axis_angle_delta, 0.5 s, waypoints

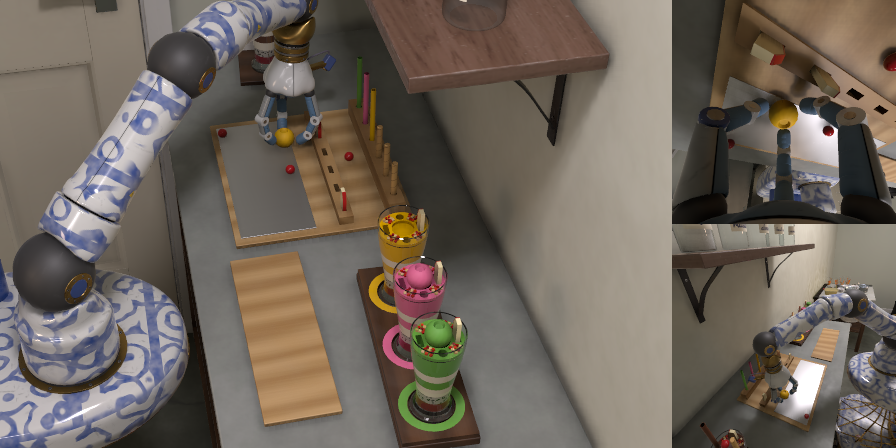R 453 390 874, -12 -12 -99, -1 -99 12, 41, tips 0 -28 147, 25 14 146, -25 14 147. Base. Camera 207 -1151 2053, 16 73 -67, 98 -21 0

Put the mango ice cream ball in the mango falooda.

position: 0.0 0.0 0.0; gripper: 1.6; thumb: 0.0 0.7 0.0; index: -0.7 -0.4 0.0; middle: 0.6 -0.4 0.0
base: 0.0 0.0 0.0
